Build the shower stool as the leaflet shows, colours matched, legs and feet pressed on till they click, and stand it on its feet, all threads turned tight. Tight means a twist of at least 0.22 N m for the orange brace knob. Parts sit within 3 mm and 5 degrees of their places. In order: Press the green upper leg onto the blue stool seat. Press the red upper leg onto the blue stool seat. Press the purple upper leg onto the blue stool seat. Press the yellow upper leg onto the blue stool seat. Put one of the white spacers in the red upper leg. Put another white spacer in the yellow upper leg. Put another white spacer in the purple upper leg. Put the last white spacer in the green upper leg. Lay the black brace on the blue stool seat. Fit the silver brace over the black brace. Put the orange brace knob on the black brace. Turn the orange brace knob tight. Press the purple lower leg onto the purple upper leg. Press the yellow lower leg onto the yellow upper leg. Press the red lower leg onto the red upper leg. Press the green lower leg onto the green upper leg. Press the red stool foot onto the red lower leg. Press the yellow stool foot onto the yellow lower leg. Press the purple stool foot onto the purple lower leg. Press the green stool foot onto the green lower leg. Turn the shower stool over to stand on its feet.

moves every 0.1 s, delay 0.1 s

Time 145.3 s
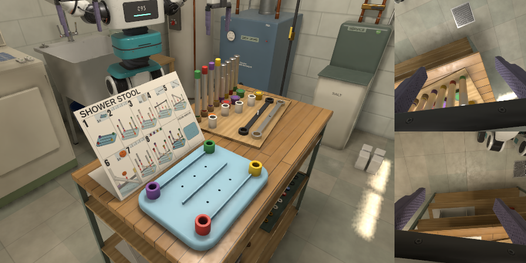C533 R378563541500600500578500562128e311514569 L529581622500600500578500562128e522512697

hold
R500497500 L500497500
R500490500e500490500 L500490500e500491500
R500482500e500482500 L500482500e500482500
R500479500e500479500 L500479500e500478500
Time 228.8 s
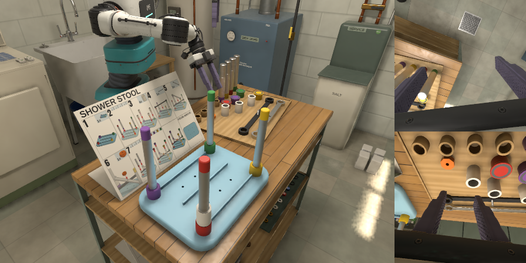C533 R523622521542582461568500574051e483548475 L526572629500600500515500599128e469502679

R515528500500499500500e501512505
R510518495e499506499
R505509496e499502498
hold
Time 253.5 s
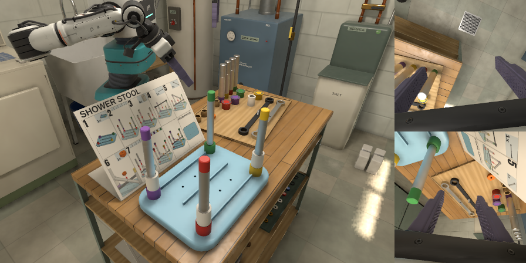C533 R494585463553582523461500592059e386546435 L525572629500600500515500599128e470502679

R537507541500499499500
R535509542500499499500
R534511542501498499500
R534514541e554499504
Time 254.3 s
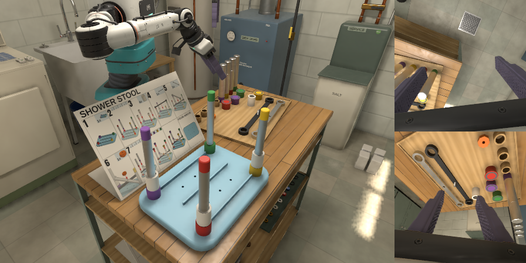C533 R525594499552582525457500590059e434544433 L525572629500600500515500599128e470502679

R532523538
R531525537500499499500
R531528535500499499500
R531530533500499499500
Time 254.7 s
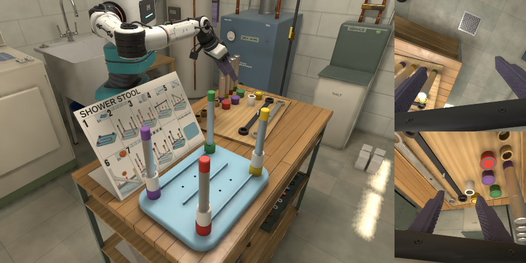C533 R539604517551582526455499589059e455548442 L526572629500600500515500599128e470502679

R531532531500499499500e533515531
R531535529e529515531
R531537526500499499500
R529537521
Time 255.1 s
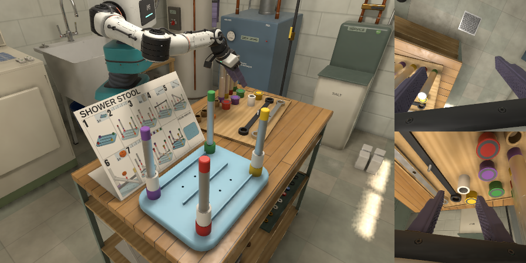C533 R552618532551582527453499589059e470555456 L526572629500600500515500599128e470502679

R525535516
R518528510
R512518504
R507509499
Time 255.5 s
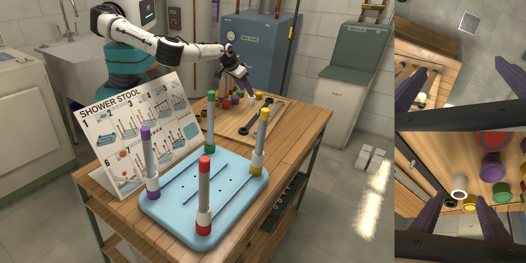C533 R563633540550582528453499588059e478563468 L526572629500600500515500599128e470502679

hold
hold
hold
hold
hold
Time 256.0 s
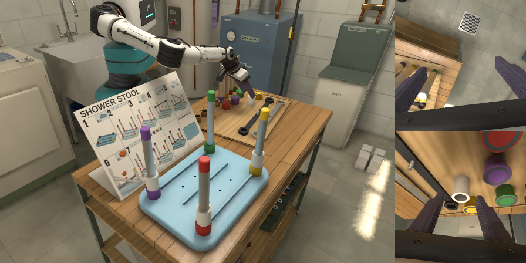C533 R564635540551581528453500588059e478564469 L526572629500600500515500599128e470502679

R502505502
R504510504
R506514505499499501500
R508516506
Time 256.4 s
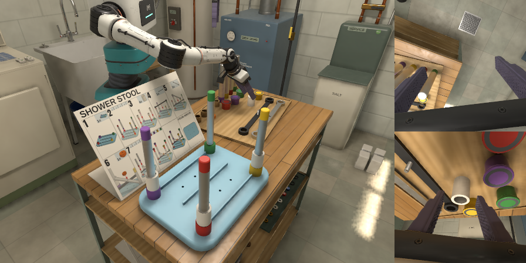C533 R566638541551582527453500588059e479565471 L526572629500600500515500599128e470502679

R509518506
R510517505e505506515
R508513504
R506509503
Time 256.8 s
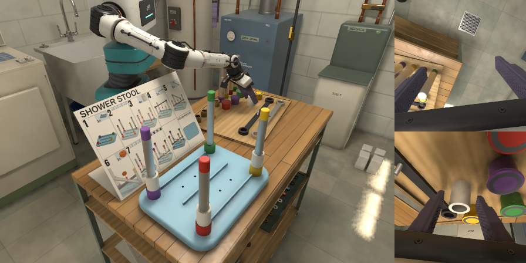C533 R570645543550582527452500588059e481568477 L526572629500600500515500599128e470502679

R503505502
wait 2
R500500500500500500460
R500500499500500500460
R500500500500500500460
hold
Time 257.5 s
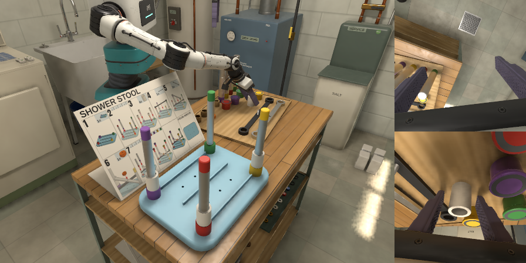C533 R571647544550582527452500588059e482570480 L526572629500600500515500599128e470502679

hold
R500500500500500500462
hold
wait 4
R500492499
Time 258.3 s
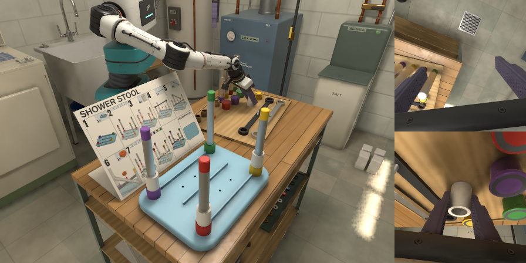C533 R571647544550582527452500588037e482570480 L526572629500600500515500599128e470502679

R499482498
R497470490
R494463481
R491459473500499501500e491476470
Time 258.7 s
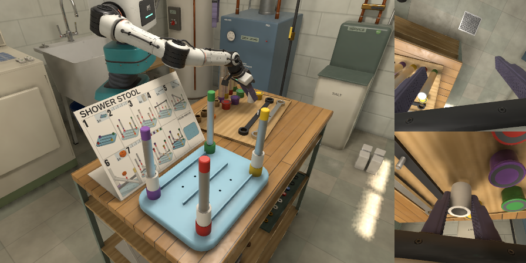C533 R570640542550582527452500588037e481566476 L526572629500600500515500599128e470502679

R489458469e487476468
R487458467e484478468
R486459467500499500500e480479468
R484459466500498500500e479479470
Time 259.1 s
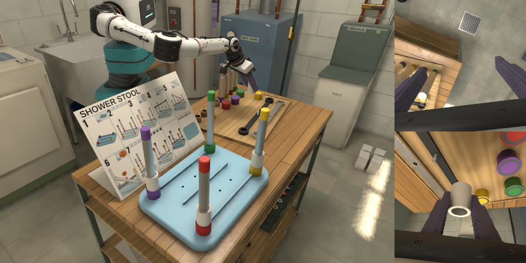C533 R566621529550582527452500588037e475556462 L526572629500600500515500599128e470502679

R483460466
R482461467500499501500
R481461466500499501500
R479463465500498501500
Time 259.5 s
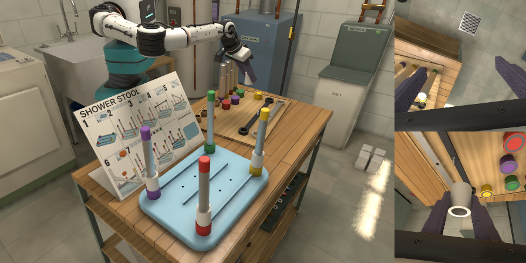C533 R558604515550582528450501587037e465548450 L526572629500600500515500599128e470502679

R478465464
R477468462500499500500
R475471460500499500500e466489481
R474475458500498501500
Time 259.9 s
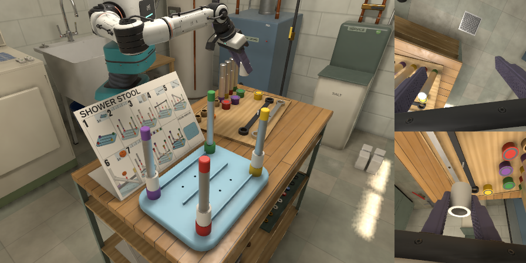C533 R549588499549582529449501586037e452543440 L526572629500600500515500599128e470502679

R474478457
R473483455
R472487454500499500500
R473490454500498500500
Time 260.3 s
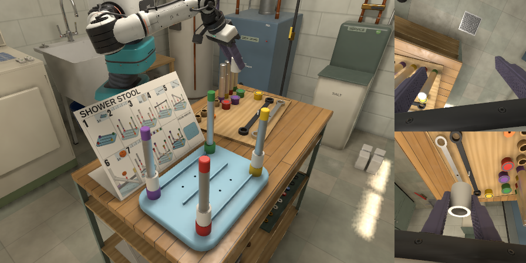C533 R537579480548582530447500585037e436541433 L526572629500600500515500599128e470502679

R473493453
R473496453500499501500
R473498453
R475501456
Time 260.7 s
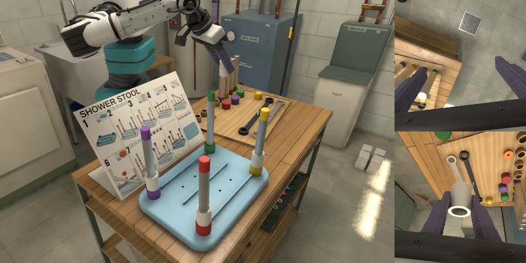C533 R525575460548582531445500584037e421543430 L526572629500600500515500599128e470502679

R478502463500500500500
R485505475
R492506486
R497504494
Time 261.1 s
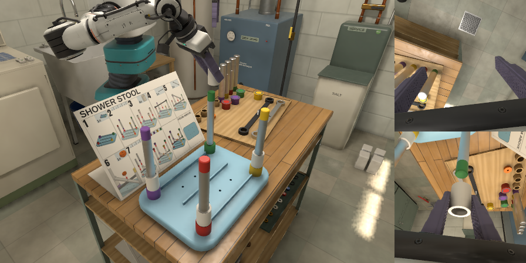C533 R515576444548582532445500583037e412543430 L525571629500600500515500599128e470502679

hold
hold
R500504500
R499507500499500500500
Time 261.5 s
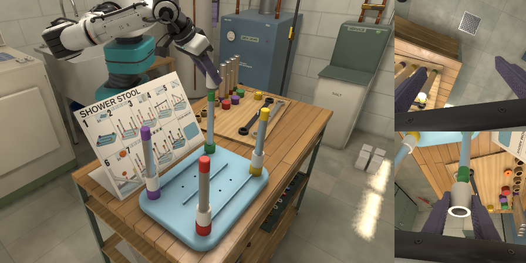C533 R514577443548582531445500584037e411543430 L526572629500600500515500599128e470502679

R499508500
R499508500
R499509500
R500509500
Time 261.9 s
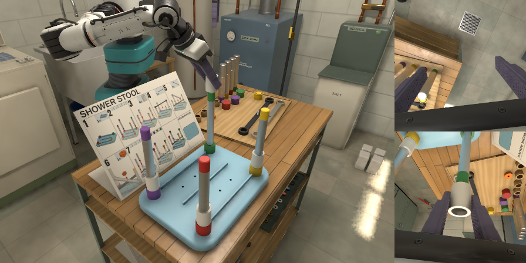C533 R514581443548582531445501584037e410544430 L526572629500600500515500599128e470502679

R500511500
R500515500
R500520500
R500525500
